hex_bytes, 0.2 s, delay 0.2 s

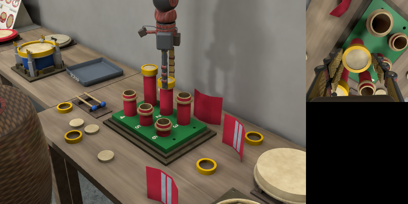R 35 550 1130, 0 100 0, -18 0 -98, 59. Base. Camera 732, -1 50 87, 100 2 0

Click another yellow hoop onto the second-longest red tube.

800800800800800800791800800800
